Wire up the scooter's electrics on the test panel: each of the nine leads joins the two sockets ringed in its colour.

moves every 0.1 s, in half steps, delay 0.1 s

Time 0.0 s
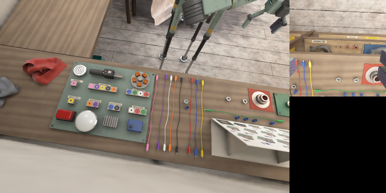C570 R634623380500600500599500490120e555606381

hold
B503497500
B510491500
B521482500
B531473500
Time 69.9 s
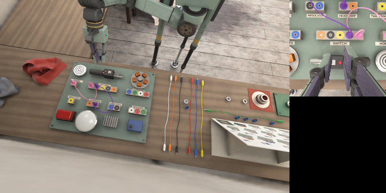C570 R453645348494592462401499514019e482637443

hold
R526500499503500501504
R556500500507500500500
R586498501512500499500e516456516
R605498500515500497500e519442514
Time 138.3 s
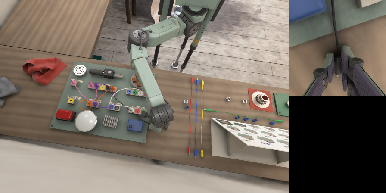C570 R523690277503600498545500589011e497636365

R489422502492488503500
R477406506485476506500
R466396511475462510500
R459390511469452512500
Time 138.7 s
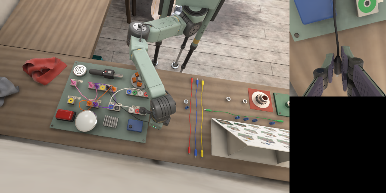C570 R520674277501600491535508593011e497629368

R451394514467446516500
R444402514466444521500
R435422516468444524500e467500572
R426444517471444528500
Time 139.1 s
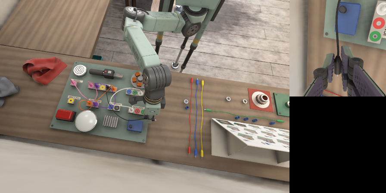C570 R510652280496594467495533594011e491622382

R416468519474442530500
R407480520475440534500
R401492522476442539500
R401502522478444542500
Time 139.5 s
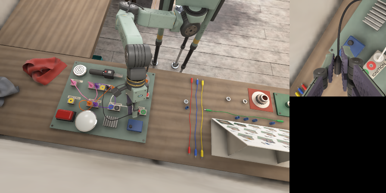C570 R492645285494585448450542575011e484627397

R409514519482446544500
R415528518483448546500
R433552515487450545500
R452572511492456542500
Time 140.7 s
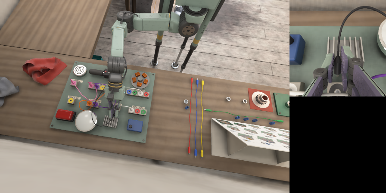C570 R469679290491572431401500514011e477658420

R504496512
R503492518
R502490520
R503492518
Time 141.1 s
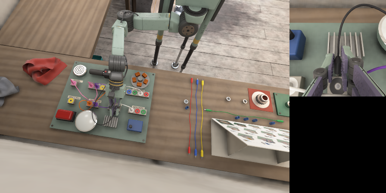C570 R469679293490572431401500514011e477658422

R501494516
R500496514
hold
R501498504
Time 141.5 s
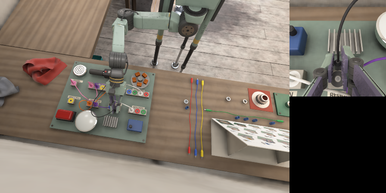C570 R470678296490572431401500514011e477658425

hold
hold
R500490500503500501494
R499480503504500499494
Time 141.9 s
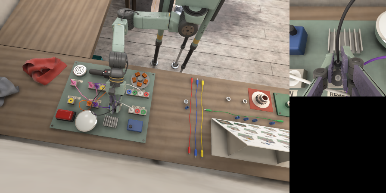C570 R470677296491572431401500514011e477658425

R503480518504500499494
R504490531
R503500525
R501506509
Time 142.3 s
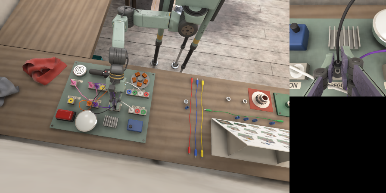C570 R470674300490573433401500514010e477656427

R502512499
R500516500
R500518500
R500516500
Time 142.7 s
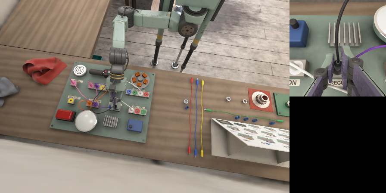C570 R470677300491573433401500514010e478657428

R500512500
hold
hold
R501512497503500501500
R501516497506498501500
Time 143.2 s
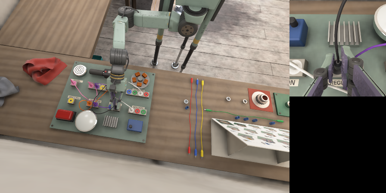C570 R470678300490573432401500514010e478658429

R499520496504484502500
R499524496503476501500
R501522497502494499500
R501522497503520501500
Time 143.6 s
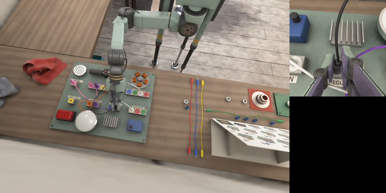C570 R470679300496574432400498505010e478659428

R501522497503536501500
R499520498503534498500
R498522497505508497500
R498518497503482498500
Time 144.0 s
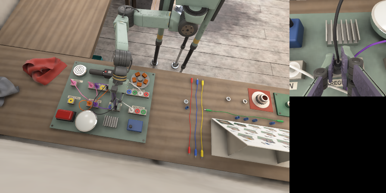C570 R470679300483573434403497523011e478656428

R499510498503480498500
R500500500
R500498500
hold
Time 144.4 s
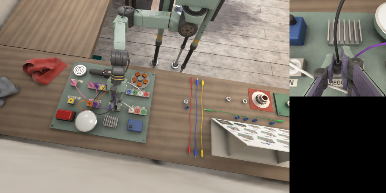C570 R470679300489574434401498514010e478657428

hold
hold
R500498500500500500510
R500500500500500500508
hold
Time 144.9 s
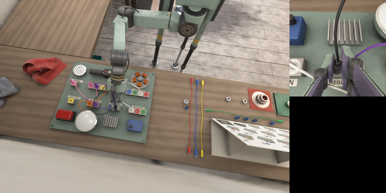C570 R470679300489574434401498514011e478656428

R499500503
R501482516
R506462533502500499500
R507436541507500500500
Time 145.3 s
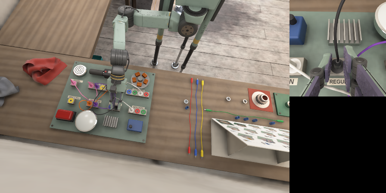C570 R470678301490574434401498514019e478656429

R506420540516500499500
R504402524531500496500
R511392509543500492504
R543398509548498491500
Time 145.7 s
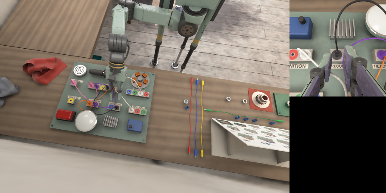C570 R471662309490581443401498514019e478643429

R578420521541500493500
R606454534531500496500
R618484540520500498500
R622498542513500498500
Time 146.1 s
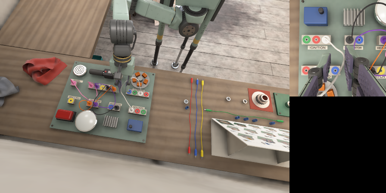C570 R485645313495594468401499514023e483622416

R626500544511500498500
R626502544512500496500e508484490
R627502543512500496500e501500470
R627502543512500496500e505494465
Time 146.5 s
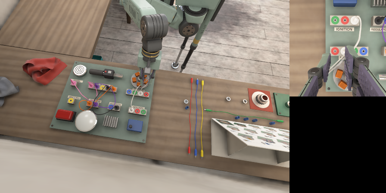C570 R511645322496597476401499514023e485617416

R624502543512500496500e506492457
R630500547512500496500e510490444
R626502544512500496500e517480444
R623502544512500496500e528464449
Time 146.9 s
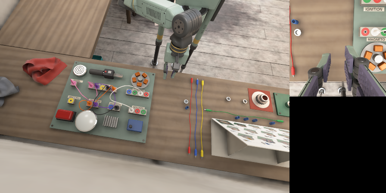C570 R537645331497599483401499514023e486615408

R627502543512500496500e530476428
R624506543512500496500e532484420
R621518541512500496500e532500405
R600548535511500498500e526508419
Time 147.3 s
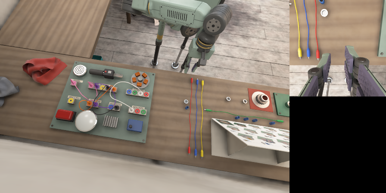C570 R562645339498600491401499514023e492610394

R570578524e512534429
R538600513503500498500e497556443
R515606504e487562463
R504604499
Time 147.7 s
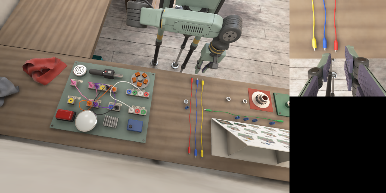C570 R578659345498600496401499514023e496615379

R501594502
R500576500
R500552500
R500528500
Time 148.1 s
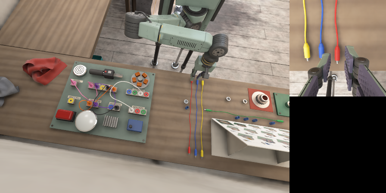C570 R578679345499600497401499514023e493623376

hold
hold
hold
hold
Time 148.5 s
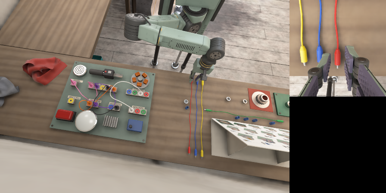C570 R578682345499600496401500514023e493624376

R499516498504500499500
R501532497509500499500
R501540497511500498500
R502534499509500499500
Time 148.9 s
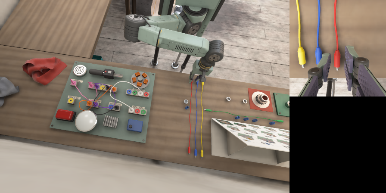C570 R578686345499600499401500514023e493626375

R502520499
hold
hold
R498500501500500500486
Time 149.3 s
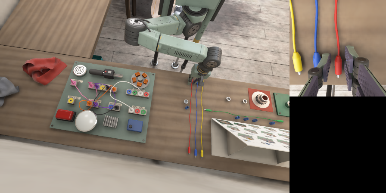C570 R578690344500600504401500514023e493628373

hold
hold
hold
hold
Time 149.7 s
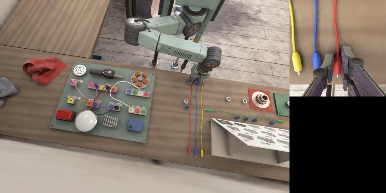C570 R578690345500600504401500514011e493628373

hold
R502476499
R503450498496500501500
R508424494487500502500
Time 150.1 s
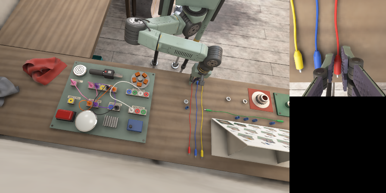C570 R578687344500600503401500514011e493628373

R515406494478500503500e512452511
R520392494471500503500
R519382489469500504500
R502382482467500506500
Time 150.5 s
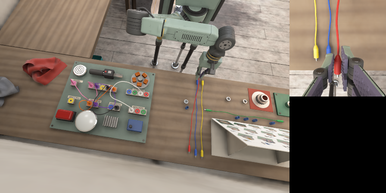C570 R581667343498599486401500514011e496618376

R481390472469500504500
R449404458471500503500
R423426449475500503500
R404442442478500503500e456542545
